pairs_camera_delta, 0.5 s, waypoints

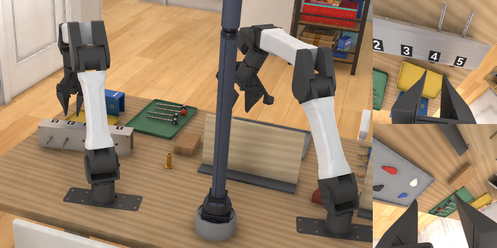R 158 -44 1664, -39 73 56, -78 7 -62, 75. L -352 -35 1688, -5 85 52, -99 -10 8, 33. Camera 1634, 5 -89 -45

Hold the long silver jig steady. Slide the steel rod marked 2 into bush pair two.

R: position x=-155 y=-19 z=+9 rotation rx=+17.6 ry=-26.8 rz=+0.6 | L: position x=+3 y=+2 z=+4 rotation rx=-0.2 ry=-0.1 rz=-0.2
